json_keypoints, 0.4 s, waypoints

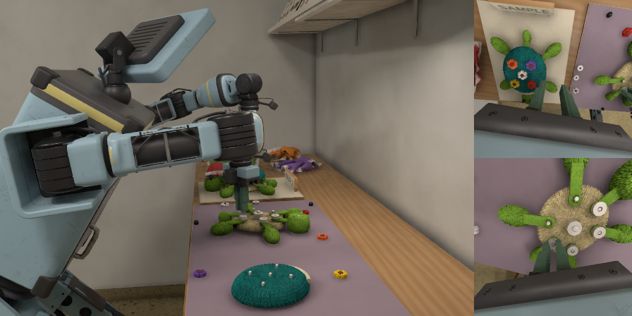R 448 84 64, 1 0 -100, 54 -84 1, 12. L 507 374 191, -1 -1 -100, -13 -99 1, 28. Base. Camera 352 -1102 440, 7 98 -19, 100 -8 -3
{"right": {"points": [447.7, 84.6, 184.2, 439.9, 97.4, 64.1, 457.0, 70.8, 64.3]}, "left": {"points": [507.8, 374.7, 311.0, 504.0, 349.8, 191.3, 510.1, 397.4, 190.7]}, "base": [0.0, 0.0, 0.000]}

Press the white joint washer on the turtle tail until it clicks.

{"right": {"points": [447.1, 83.9, 185.9, 434.0, 105.1, 65.8, 461.8, 61.6, 66.1]}, "left": {"points": [507.1, 374.5, 311.9, 503.5, 349.5, 192.1, 509.5, 397.1, 191.6]}, "base": [-0.1, -0.1, 0.000]}
